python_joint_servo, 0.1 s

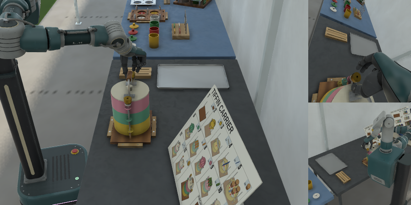R joints 87 95 -96 108 111 -51 -42, 425 -372 205, 0 0 -100, 70 71 0, 39, tips 15 20 125, 24 74 125, 6 74 125, -10 40 66, -22 40 60. Torso joints 774. Base. Camera 250 -1507 867, 18 80 -58, 97 -23 -1
arm.servo_j([1.521, 1.660, -1.681, 1.889, 1.941, -0.897, -0.732])
arm.gripper.move(0.039)
arm.move_thumb(0.015, 0.020, 0.125)
arm.move_index(0.024, 0.074, 0.125)
arm.move_middle(0.006, 0.074, 0.125)
arm.move_ring(-0.010, 0.040, 0.066)
arm.move_little(-0.022, 0.040, 0.060)
torso.move(0.774)
base.move(0.000, 0.000, 0.000)

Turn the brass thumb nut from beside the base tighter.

arm.servo_j([1.510, 1.658, -1.690, 1.886, 1.943, -0.879, -0.743])
arm.move_thumb(0.015, 0.021, 0.124)
arm.move_index(0.024, 0.073, 0.126)
arm.move_middle(0.006, 0.073, 0.125)
arm.move_little(-0.021, 0.040, 0.059)
